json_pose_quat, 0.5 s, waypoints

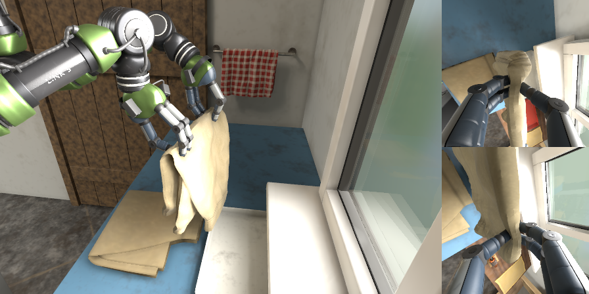R 509 67 331, 60 -19 -78, 73 -27 63, 2, tips 0 -12 145, 12 7 147, -12 6 147. L 569 234 332, 26 -5 -96, 84 -48 26, 2, tips 0 11 143, 12 -9 147, -12 -8 146. Base. Camera 578 -411 597, 3 88 -48, 100 -2 2
{"right": {"position": [0.509, 0.067, 0.331], "rotation": [0.267, 0.771, 0.542, 0.202], "gripper": 0.002, "thumb": [0.000, -0.012, 0.145], "index": [0.012, 0.007, 0.147], "middle": [-0.012, 0.006, 0.147]}, "left": {"position": [0.569, 0.234, 0.332], "rotation": [0.090, 0.854, 0.502, 0.102], "gripper": 0.002, "thumb": [0.000, 0.011, 0.143], "index": [0.012, -0.009, 0.147], "middle": [-0.012, -0.008, 0.146]}, "base": [0.000, 0.000, 0.000]}

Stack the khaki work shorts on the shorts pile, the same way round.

{"right": {"position": [0.541, 0.062, 0.328], "rotation": [0.280, 0.711, 0.601, 0.235], "gripper": 0.000, "thumb": [0.000, 0.019, 0.126], "index": [0.012, -0.018, 0.133], "middle": [-0.012, -0.020, 0.132]}, "left": {"position": [0.572, 0.236, 0.328], "rotation": [0.113, 0.814, 0.557, 0.119], "gripper": 0.000, "thumb": [0.000, -0.016, 0.127], "index": [0.012, 0.017, 0.132], "middle": [-0.012, 0.016, 0.133]}}
